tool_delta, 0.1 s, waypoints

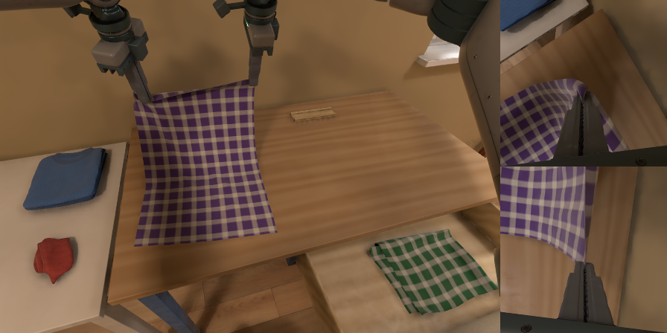R 9 299 626, -6 97 25, -16 -26 95, 2. L -274 308 550, -7 97 25, 19 -23 95, 2. Base. Head -6 46. Camera 1379, 0 72 69, 100 0 0

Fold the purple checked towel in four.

R499505516500501500498 L504507509500500500498 B500500500 E500499
